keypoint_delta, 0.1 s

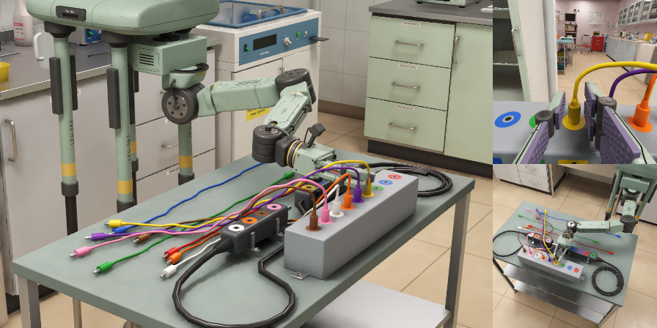R 252 606 1624, 81 11 -57, -57 -3 -82, 25. Base. Camera 1576, 0 33 94, 100 -1 0

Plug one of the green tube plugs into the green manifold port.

R494499505 B500500500
